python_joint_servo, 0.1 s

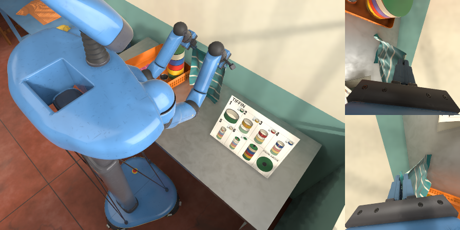R joints -10 40 103 -6 -108 -84, 686 -133 392, 58 0 -82, -82 0 -58, 9. L joints -14 41 101 -9 -108 -81, 685 97 392, 58 0 -82, 82 0 58, 3. Torso joints 752. Base. Camera -238 -600 1298, 42 40 -81, 69 -73 -1
right.servo_j([-0.170, 0.702, 1.795, -0.100, -1.884, -1.465])
right.gripper.move(0.009)
left.servo_j([-0.245, 0.718, 1.764, -0.149, -1.879, -1.416])
left.gripper.move(0.003)
torso.move(0.752)
base.move(0.000, 0.000, 0.000)

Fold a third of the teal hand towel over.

right.servo_j([-0.182, 0.591, 1.894, -0.113, -1.890, -1.450])
right.gripper.move(0.004)
left.servo_j([-0.260, 0.606, 1.861, -0.164, -1.886, -1.402])
left.gripper.move(0.006)
